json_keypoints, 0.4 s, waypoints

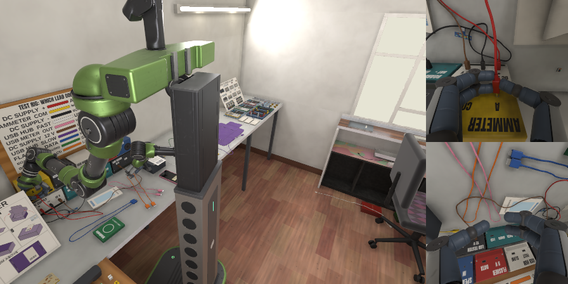R 353 -135 926, 45 14 -88, 8 98 20, 22, tips 0 -20 130, 12 19 131, -12 19 130. L 664 195 936, 6 -2 -100, 32 95 0, 4, tips 0 11 127, 12 -11 130, -12 -11 130. Base. Camera -409 699 1757, 28 -82 -50, -94 -33 2
{"right": {"points": [299.0, -152.2, 1031.4, 351.6, -155.9, 921.6, 355.0, -114.9, 929.8], "thumb": [0.0, -20.2, 129.7], "index": [11.5, 18.9, 130.7], "middle": [-11.5, 18.9, 130.4]}, "left": {"points": [656.7, 197.2, 1055.6, 668.0, 206.2, 935.9, 660.2, 183.3, 935.9], "thumb": [0.0, 10.7, 126.7], "index": [11.5, -10.7, 130.3], "middle": [-11.5, -10.5, 129.9]}, "base": [0.0, 0.0, 0.000]}

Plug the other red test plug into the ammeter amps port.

{"right": {"points": [299.0, -152.4, 1031.3, 351.6, -156.0, 921.5, 355.0, -115.2, 929.8], "thumb": [0.0, -19.9, 129.6], "index": [11.5, 19.0, 130.8], "middle": [-11.5, 19.3, 131.0]}, "left": {"points": [666.8, 194.3, 1056.3, 677.5, 201.3, 936.6, 671.1, 182.4, 936.6], "thumb": [0.0, -1.1, 118.6], "index": [11.5, 2.3, 123.3], "middle": [-11.5, 0.4, 124.0]}}
